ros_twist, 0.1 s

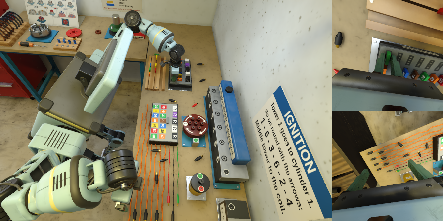R 440 -373 268, 0 0 -100, 0 100 0, 110. L 494 388 56, 0 0 -100, -14 99 0, 18. Base. Camera 543 -495 912, -5 58 -81, 98 17 6

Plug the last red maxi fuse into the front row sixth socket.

right_twist: {linear: {x: 0.000, y: 0.000, z: 0.000}, angular: {x: 0.00, y: 0.00, z: 0.00}}
right_gripper: {position: 0.110}
left_twist: {linear: {x: -0.028, y: 0.009, z: 0.096}, angular: {x: 0.00, y: -0.01, z: -0.25}}
left_gripper: {position: 0.018}
cmd_vel: {linear: {x: 0.000, y: 0.000}, angular: {z: 0.00}}
